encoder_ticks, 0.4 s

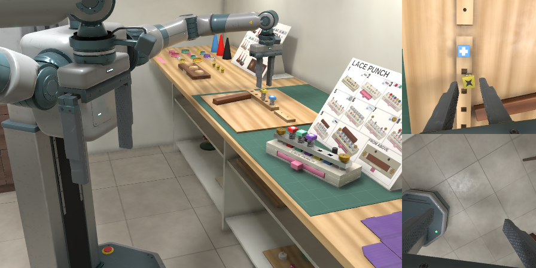R joints -2 116 20 119 -59 92 -145, 400 -449 1072, 0 0 -100, 0 -100 0, 128. L joints 86 91 -78 95 -89 98 -39, 429 681 900, 0 0 -100, -68 -74 0, 39. Torso joints 593. Base. Camera 775 -987 1382, -32 86 -39, 94 35 0
2029,3367,2276,3407,1380,3091,397,128,3030,3088,1155,3130,1031,3161,1607,39,593,0,0,2048

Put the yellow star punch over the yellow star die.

2029,3367,2276,3407,1380,3091,397,128,3015,3089,1145,3133,1029,3135,1608,39,593,0,0,2048
